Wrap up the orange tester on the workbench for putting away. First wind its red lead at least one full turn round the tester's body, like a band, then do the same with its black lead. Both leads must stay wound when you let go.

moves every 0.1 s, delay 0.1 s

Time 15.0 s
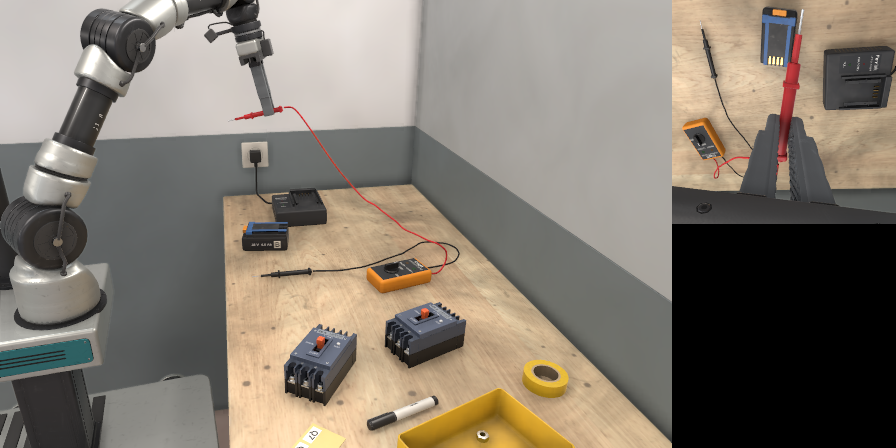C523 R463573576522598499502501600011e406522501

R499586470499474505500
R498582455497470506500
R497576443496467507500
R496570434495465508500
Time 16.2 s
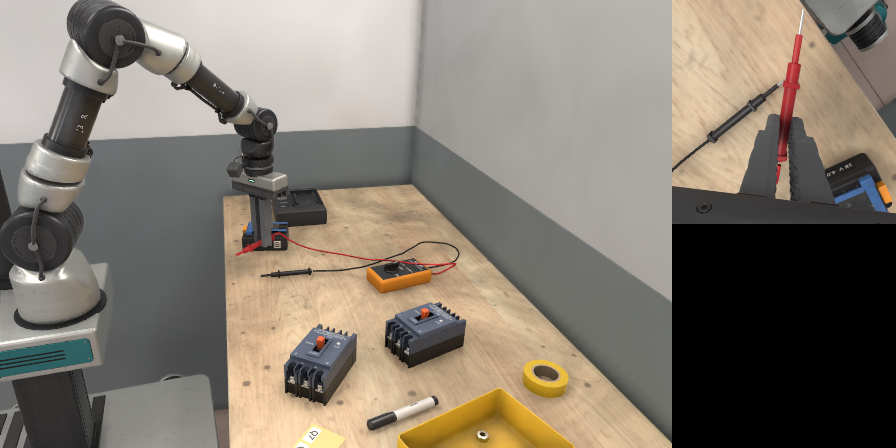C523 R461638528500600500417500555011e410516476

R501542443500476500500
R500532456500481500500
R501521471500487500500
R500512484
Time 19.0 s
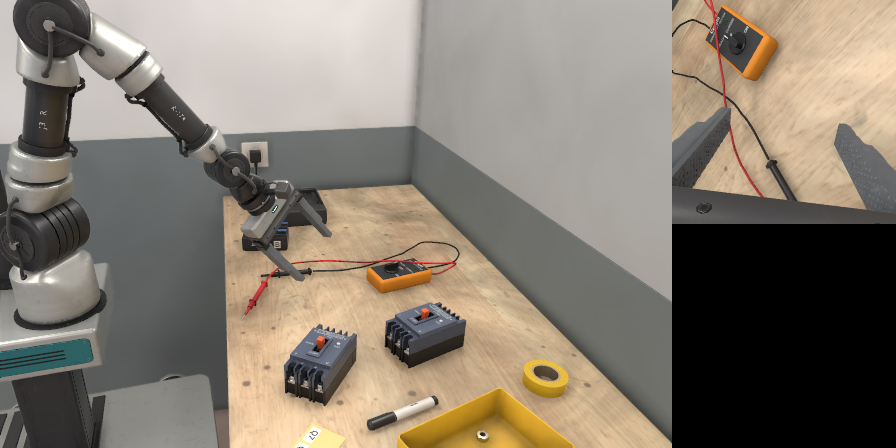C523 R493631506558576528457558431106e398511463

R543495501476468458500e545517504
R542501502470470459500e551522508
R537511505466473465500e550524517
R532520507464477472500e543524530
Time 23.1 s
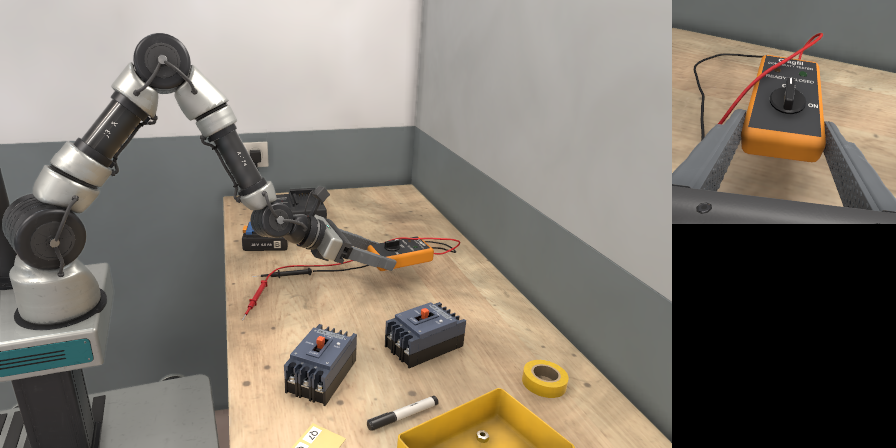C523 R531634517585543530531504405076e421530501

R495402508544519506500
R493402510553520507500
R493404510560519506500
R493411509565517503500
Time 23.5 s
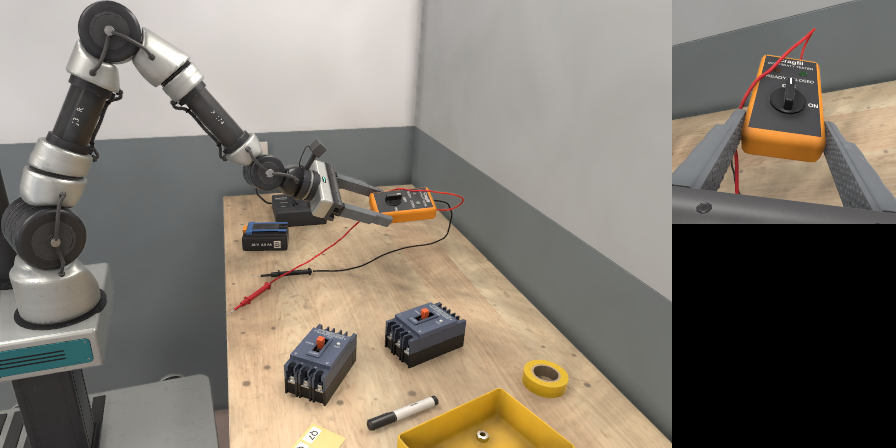C523 R529605519588537529511543411076e405517488

R493419508567515500500
R493427507569511497500
R493433505569507495500
R493441503565503494500
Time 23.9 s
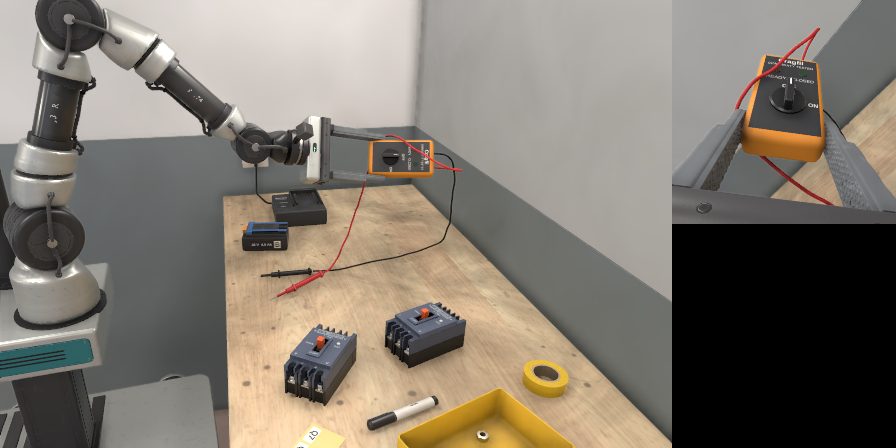C523 R527579522593517532498591458076e396512478

R493449502558499494500
R494460501546497495500
R496471500533497496500
R498482500520497497500
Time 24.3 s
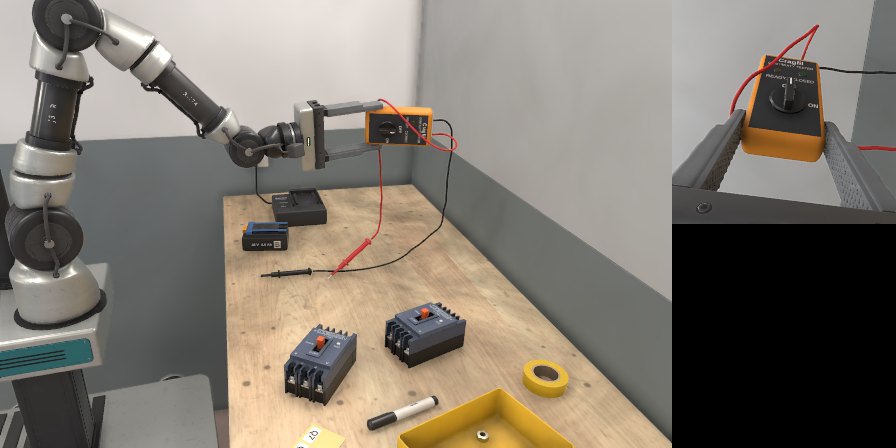C523 R525563522594491533503598521076e396511477

R499490500
hold
hold
hold
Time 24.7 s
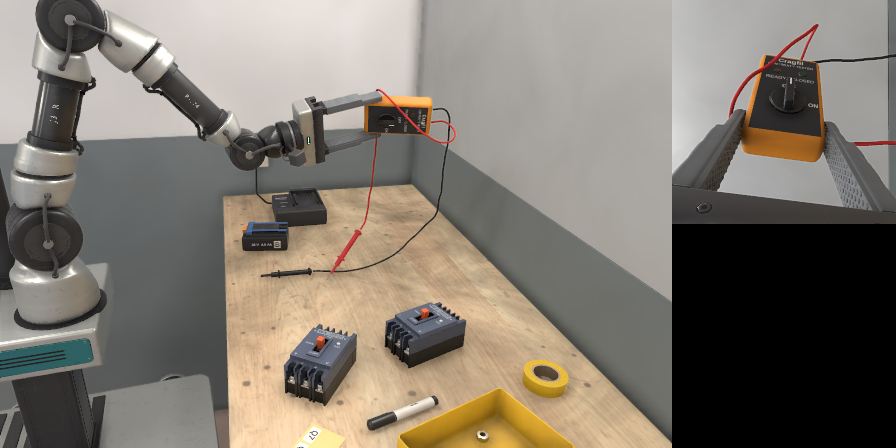C523 R525558522593483533504593538076e397512478

R500499500500500499500
hold
hold
hold
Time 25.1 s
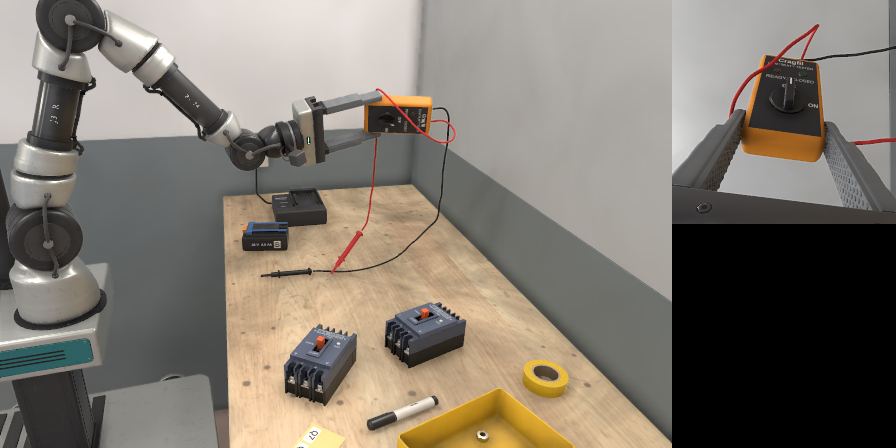C523 R525558522593483533504593538076e397512478

hold
hold
hold
hold
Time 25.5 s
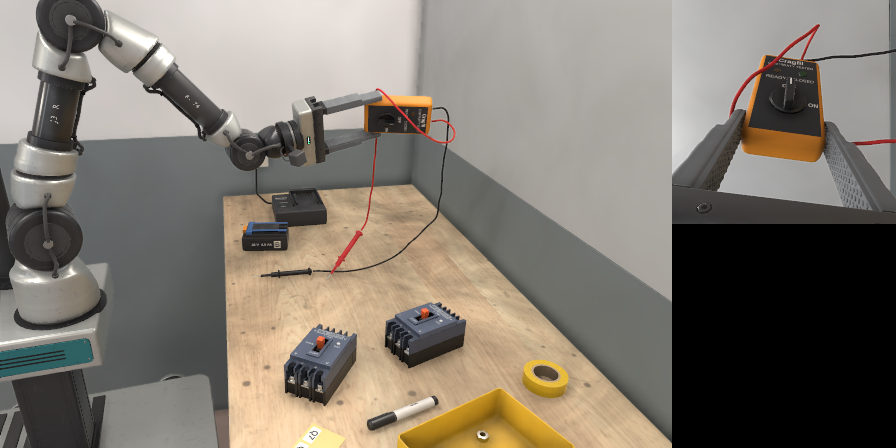C523 R525558522593483533504593538076e397512478

hold
hold
hold
hold
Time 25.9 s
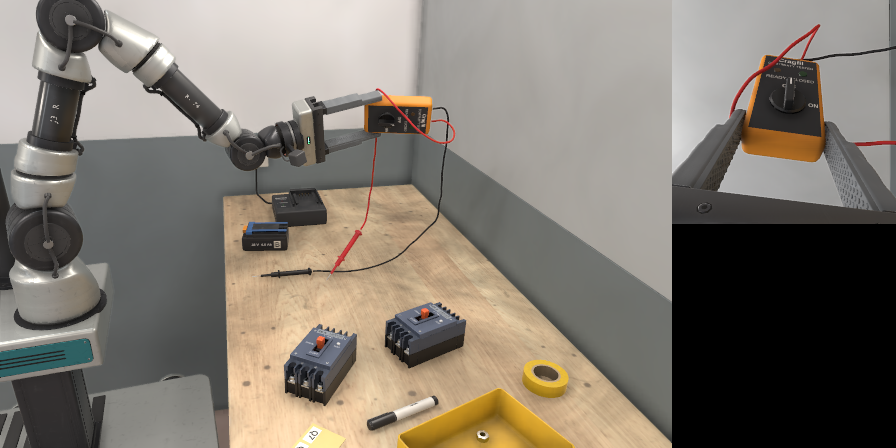C523 R525558522593483533504593538076e397512478

hold
hold
hold
hold
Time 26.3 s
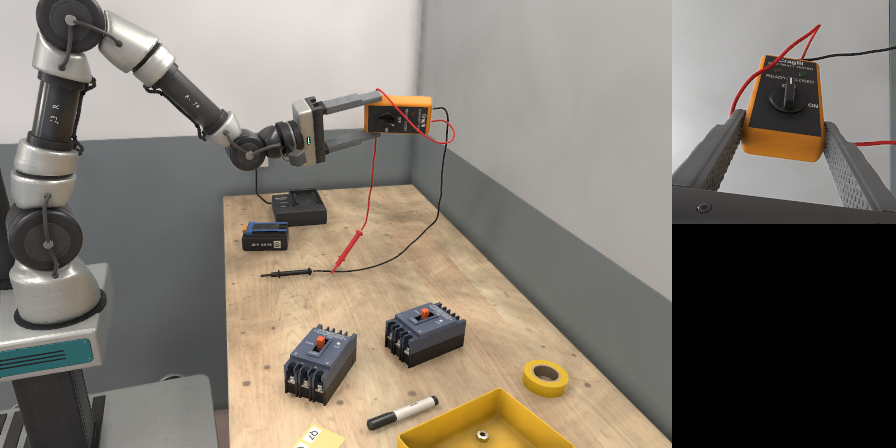C523 R525558522593483533504593538076e397512478

hold
hold
hold
hold
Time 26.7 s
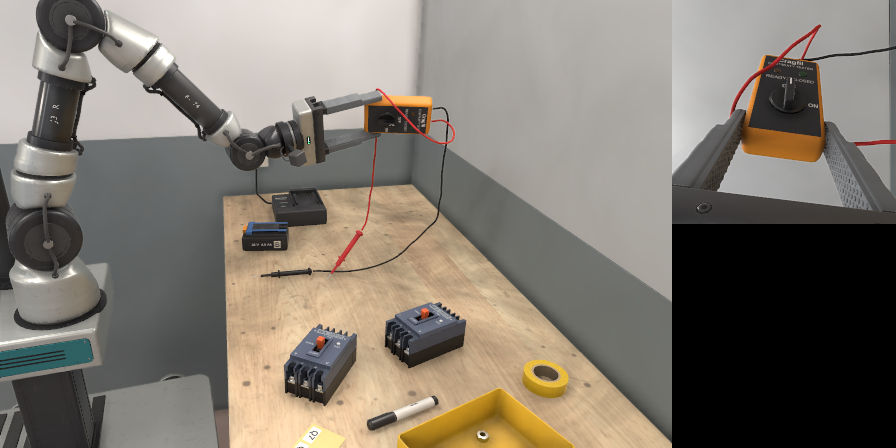C523 R525558522593483533504593538076e397512478

Re498501506
Re497501510
R500500500e495501514
Re495501516
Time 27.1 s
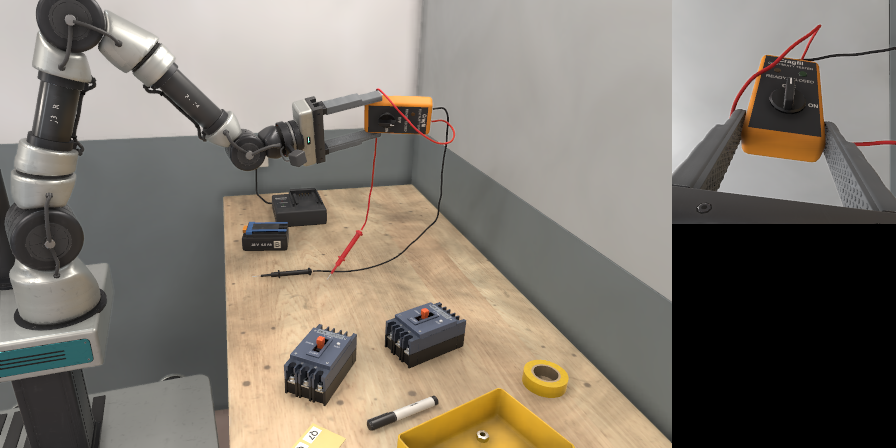C523 R525558522593483533504593538076e397512479

Re495502517
Re494502518
Re493503519
Re493503521
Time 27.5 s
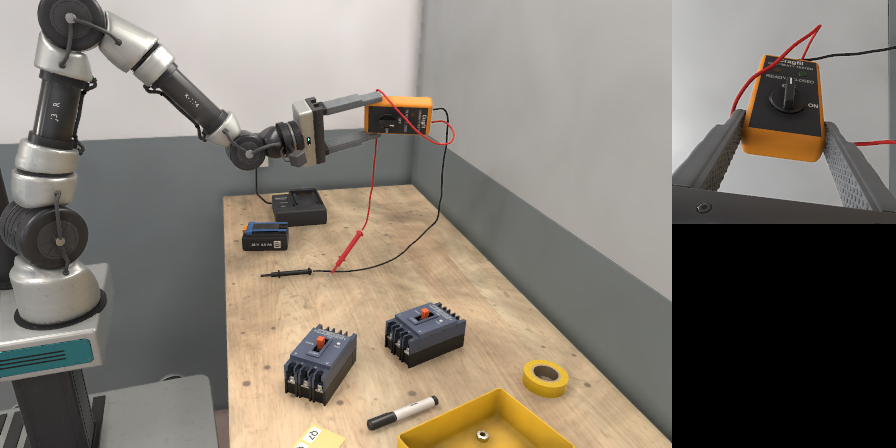C523 R525559522593483533504593538076e395512483

Re492504523
Re492505525
Re491507528
Re491508531
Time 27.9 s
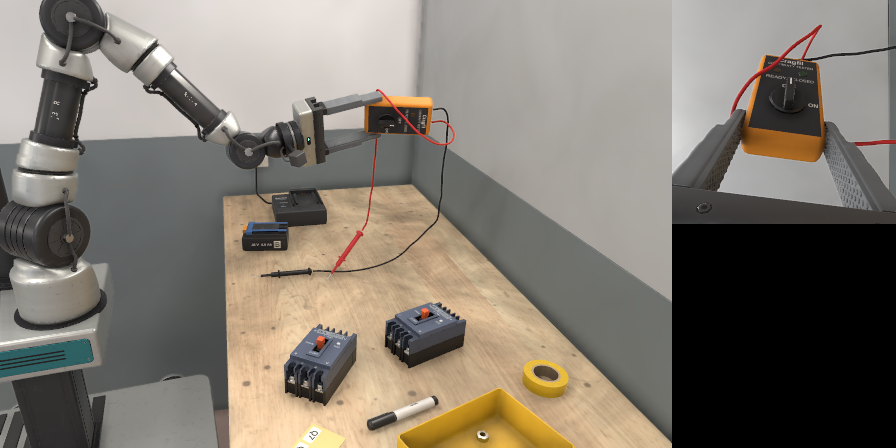C523 R525559522593483533504593538076e393513490

Re490510535
Re489513539
Re489517543
Re488521546
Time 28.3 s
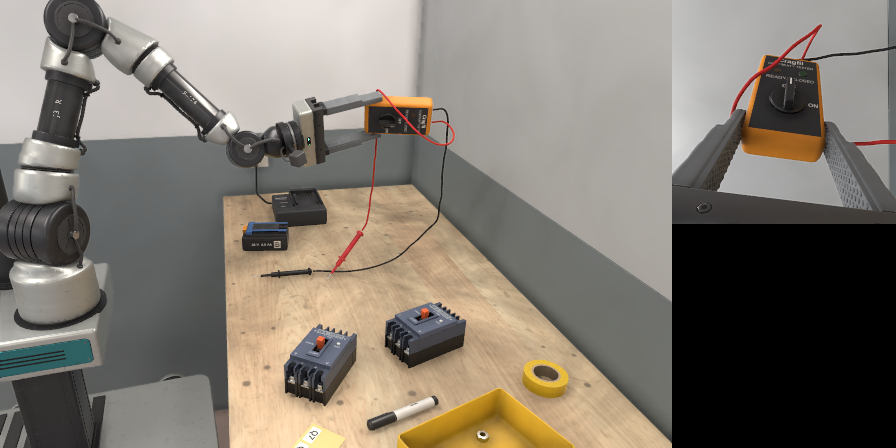C523 R525559522593483533504593538076e390516499

R500498500500501498500e488524548
Re489528550
Re490533551
Re491537551
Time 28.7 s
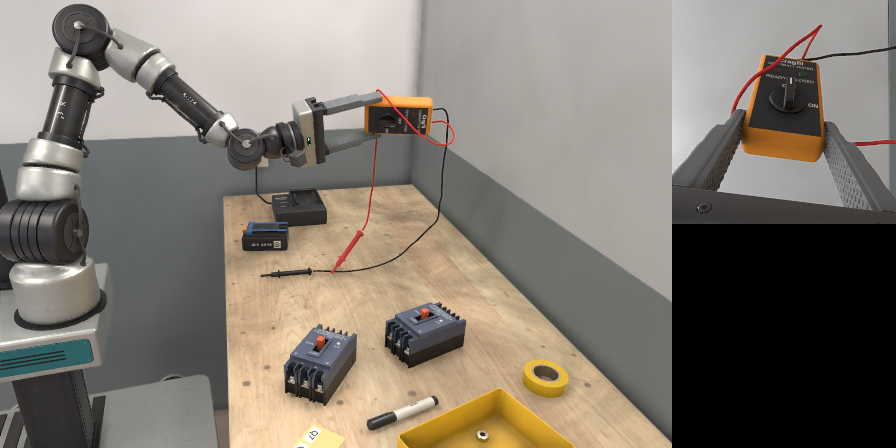C523 R525559522593483533504593537076e387523513

Re493540550
R499498500e494545549
Re496548547
R499497501496500501500e493538535
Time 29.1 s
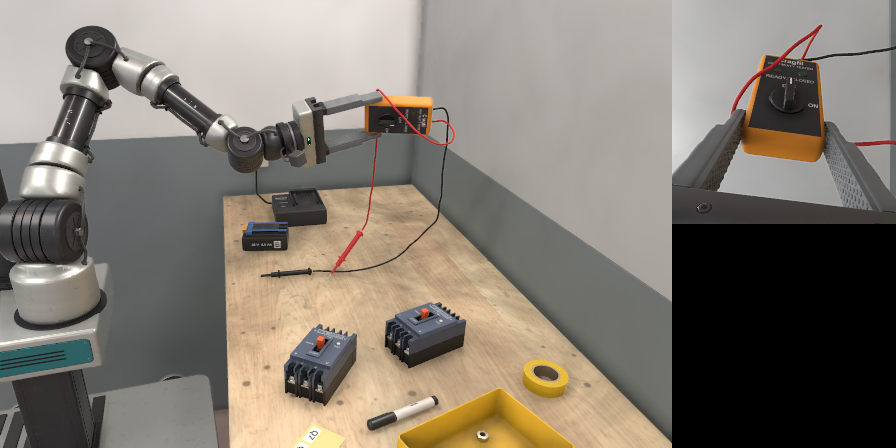C523 R525558522593482532505593537076e384534528

R498493502488501503500e487519518
R497488503476501507500e480495499
R495484502464501511500e473476482
R494481502457499513500e472464469
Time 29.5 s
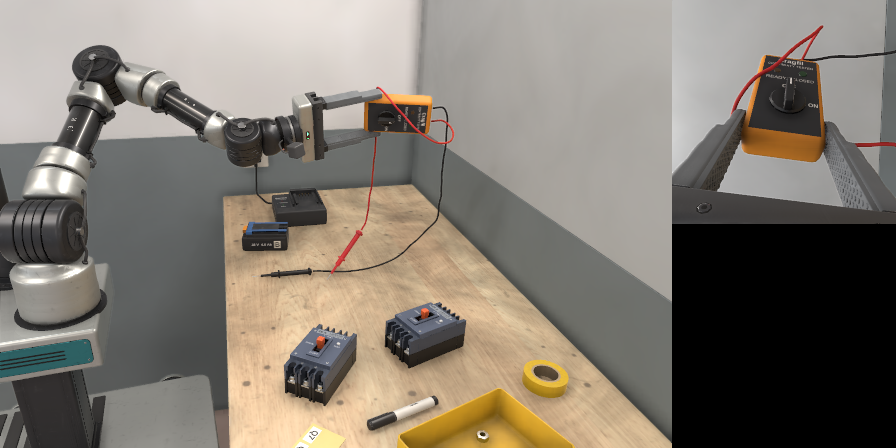C523 R525557523594489534501596528076e381541535

R493480499454497513500e477461462
R494479497454494511500e487471469
R494479496452490510500e501486485
R493478496447485510500e516497495
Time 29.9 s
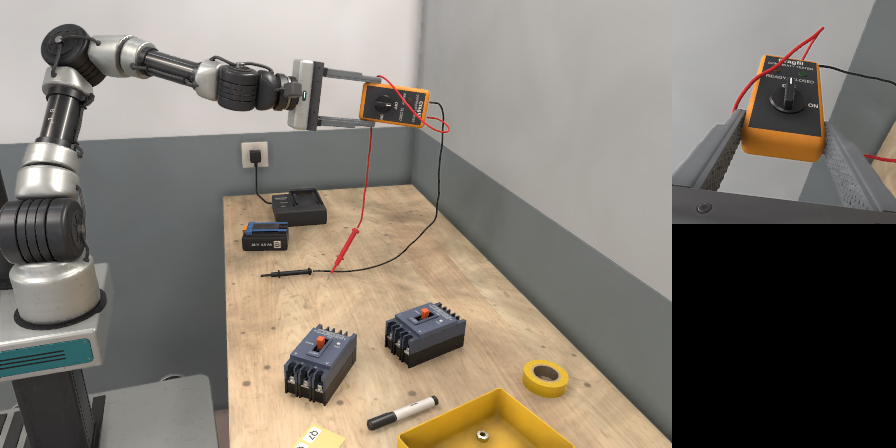C523 R523552524592519535486598483076e373530525

R491480494442480509500e524495493
R490482491439474507500e529491486
R490483488442471503500e528486480
R490485487447469499500e522486479
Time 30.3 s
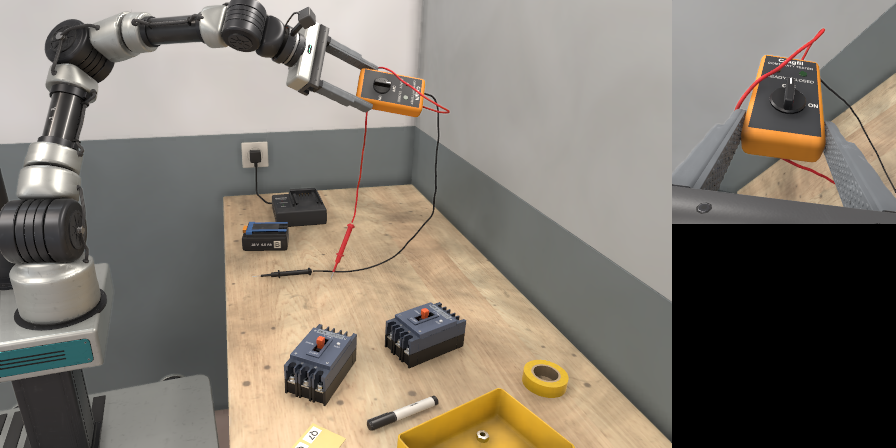C523 R521546524582548532486570430076e379529522

R492488489457471496500e515487481
R493491492468476495500e508490485
R496494494479483496500e505493490
R497496497488490497500e503495494
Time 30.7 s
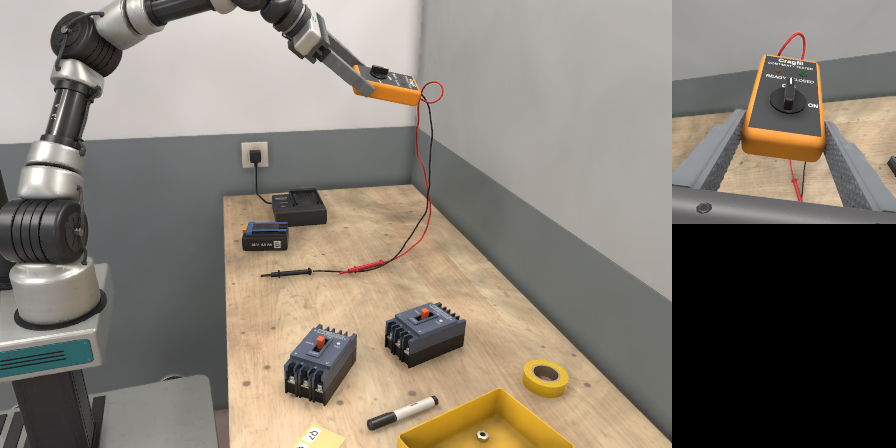C523 R518542521573563527513526404076e384525517

Re501497497
hold
R500499500
hold
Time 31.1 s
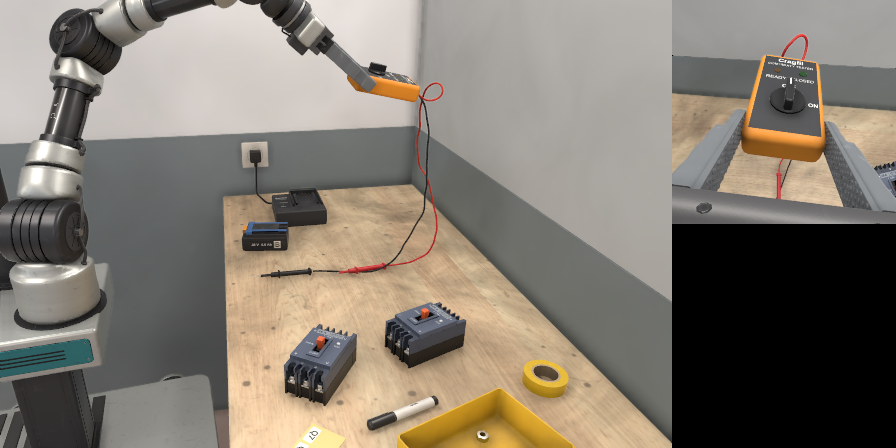C523 R517541520571565527522516404076e385524515

hold
hold
hold
hold
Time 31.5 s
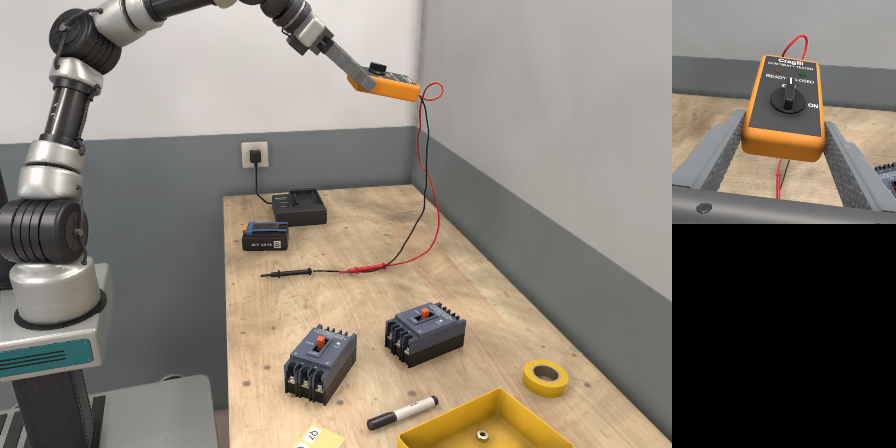C523 R517541520571565527522516404076e384524515

hold
hold
hold
hold
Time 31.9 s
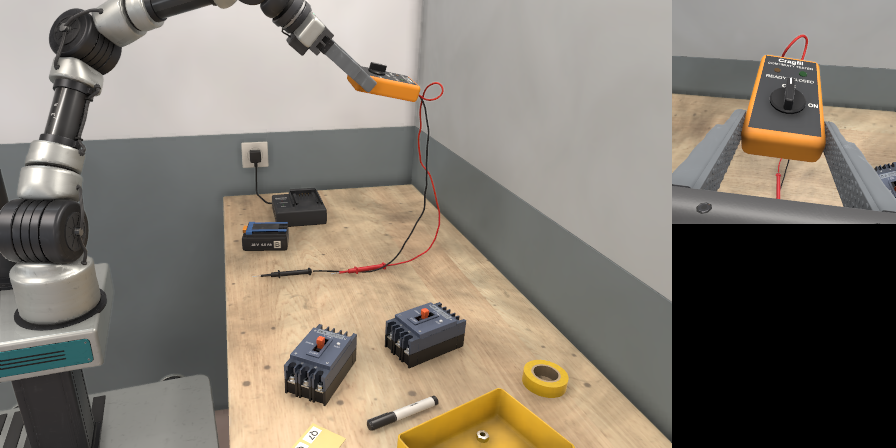C523 R517541520571565527522516404076e384524515

hold
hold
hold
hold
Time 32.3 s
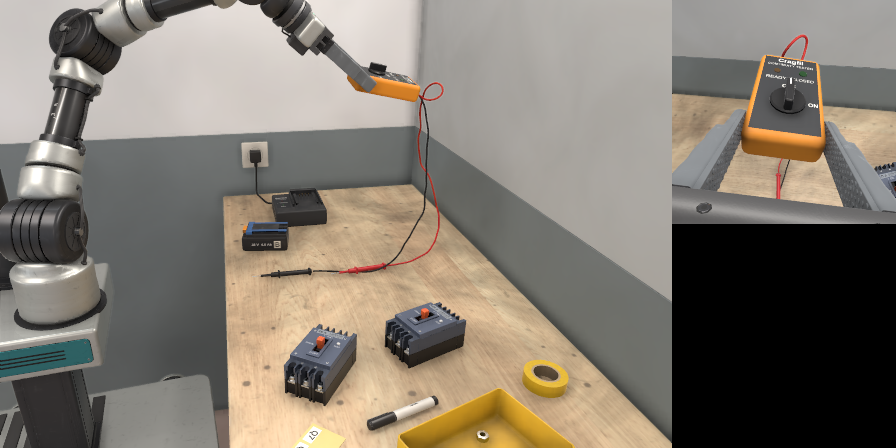C523 R517541520571565527522516404076e384524515

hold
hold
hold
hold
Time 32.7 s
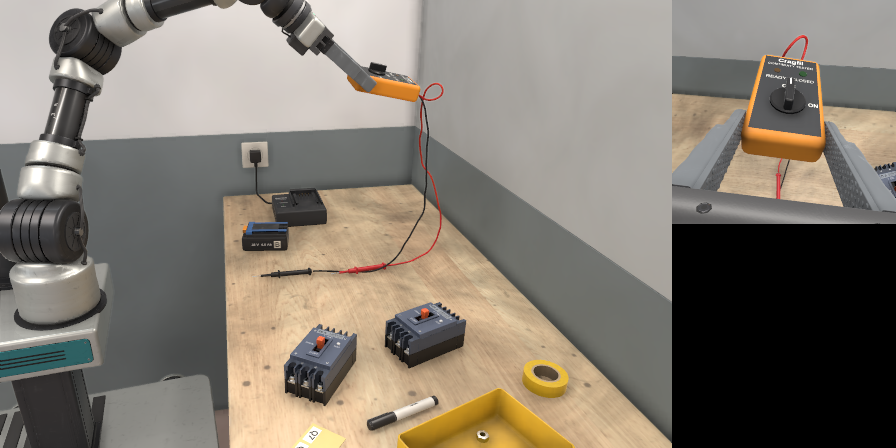C523 R517541520571565527522516404076e384524515

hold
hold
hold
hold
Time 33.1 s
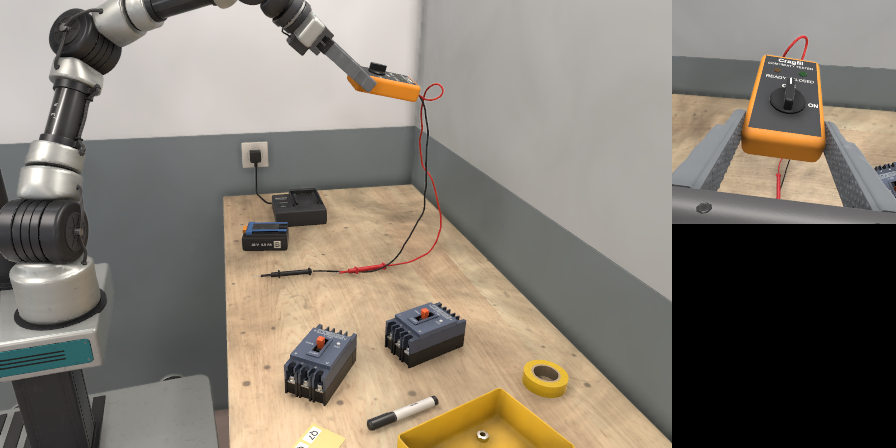C523 R517541520571565527522516404076e384524515

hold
R501501501506504497500
R502503503513508495500
R503506505523513492500
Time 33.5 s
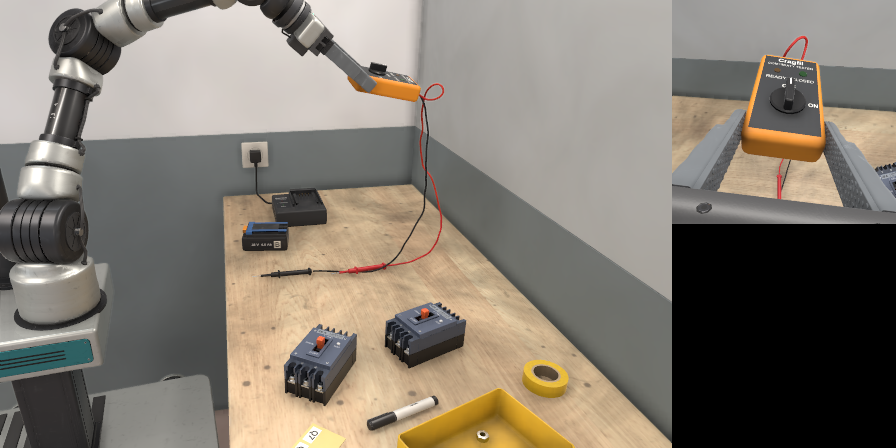C523 R518542520573563527520518404076e384524515

R504508506531516489500
R505509506538517487500
R506510506541517486500
R505511504542515487500e475491487
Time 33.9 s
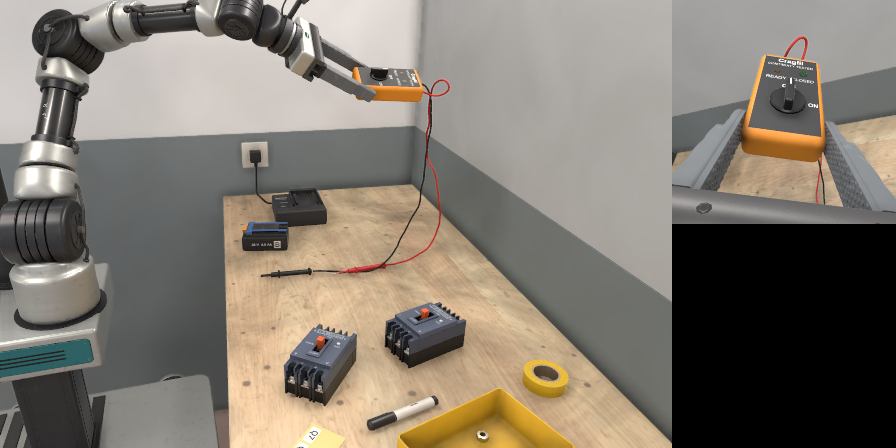C523 R519544523583544533510547412076e376524517

R505514502540512488500e486494491
R505515499539510489500e496505507
R505516499540508489500e507519527
R507516499543506488500e518531541
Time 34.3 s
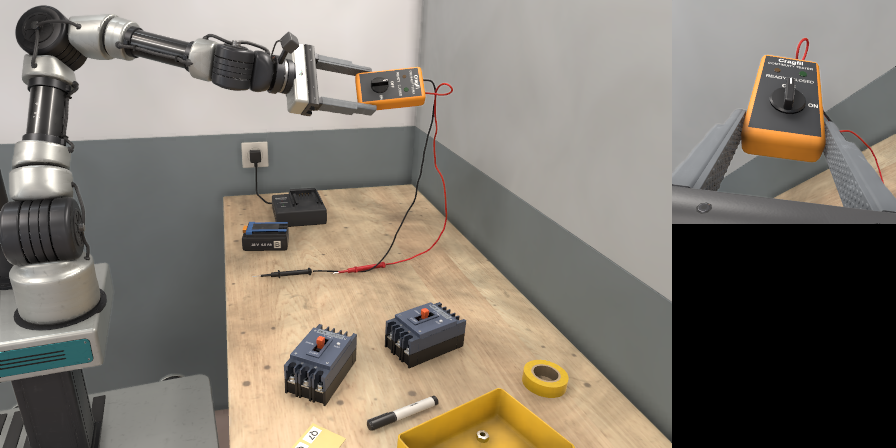C523 R521548524592518536509578438076e370523515

R508515497546503486500e529537545
R508514494546501485500e537537539
R507513492542499486500e539533530
R504510492533498488500e535525520
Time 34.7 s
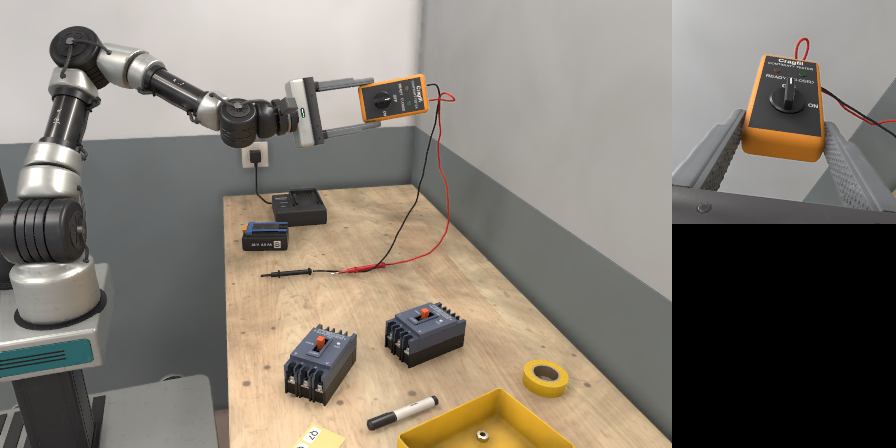C523 R523554524593489535519596480076e377532527

R503507494524498491500e527517513
Re517510507
R501501498507499497500
hold
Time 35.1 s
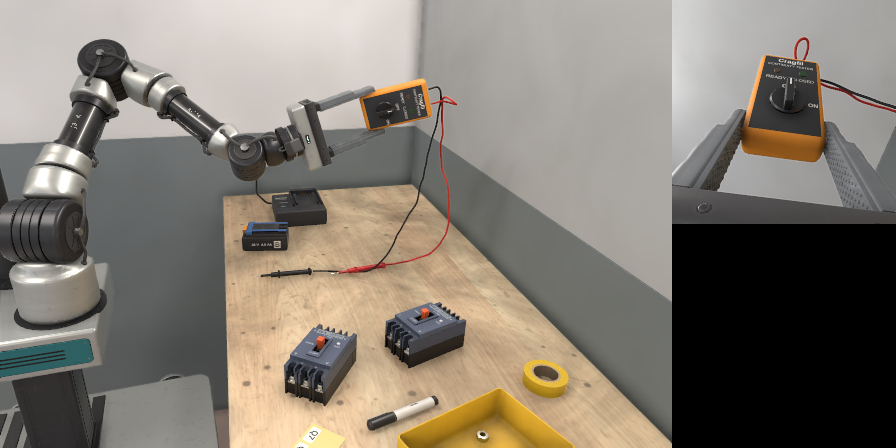C523 R524556523591472532528596505076e386539532

hold
hold
hold
hold
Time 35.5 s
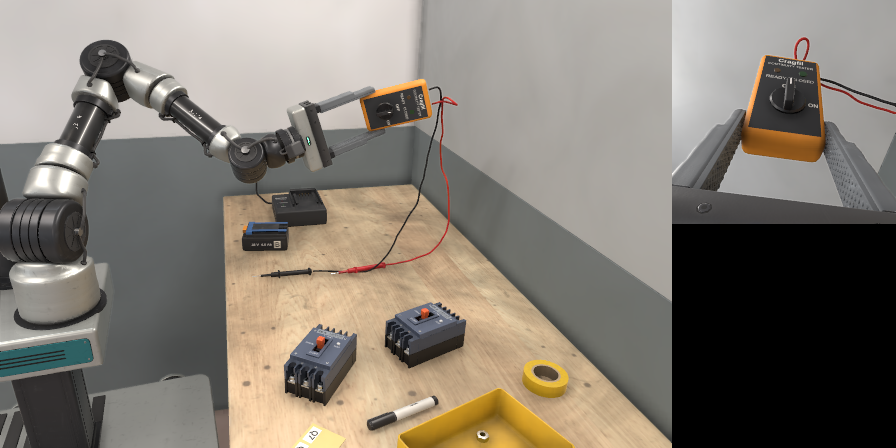C523 R524556522590471532528596506076e387539532

R505505505492501502500
R511513509482503504500
R520525517467504508500
R527535522454503510500
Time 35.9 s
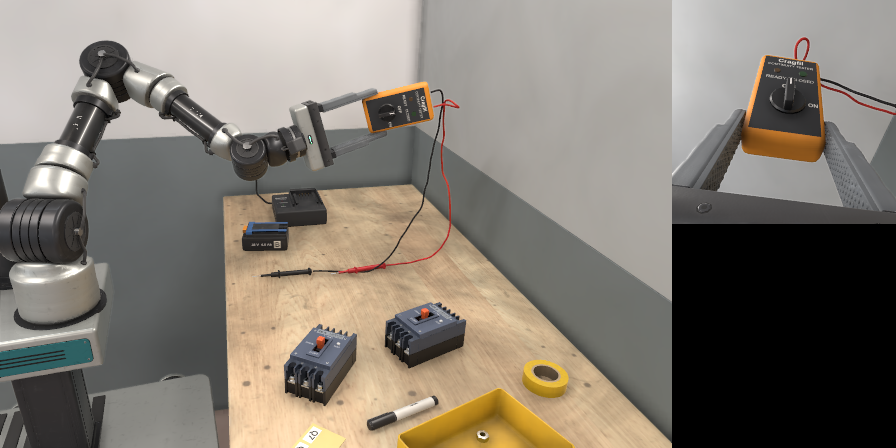C523 R526558524592477533525597496076e387540533

R534543525443501510500
R539550522436498509500
R544559509432495506500
R548567494430492504500e551543513
